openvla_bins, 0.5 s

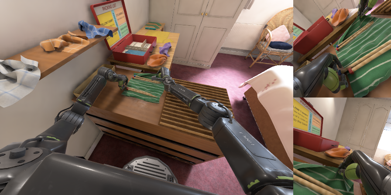R 95 -190 785, -29 -5 96, 24 -97 2, 0, tips 14 42 125, 21 51 126, 4 49 126, -12 47 122, -27 49 110. L -169 -84 758, 6 64 77, -36 73 -58, 11, tips 17 -28 106, 18 -66 108, 6 -43 74, -10 -40 66, -21 -39 59. Base. Head 12 50. Camera 1234, 0 -64 -77

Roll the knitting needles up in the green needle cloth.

128 128 128 128 128 128 0 128 128 128 128 128 128 128 128 128 128 128 128 128 128 128 128 135 137 128 128 128 30 128 128 128 128 128 128 128 128 128 128 128 128 128 128 128 128 128 128 128 128
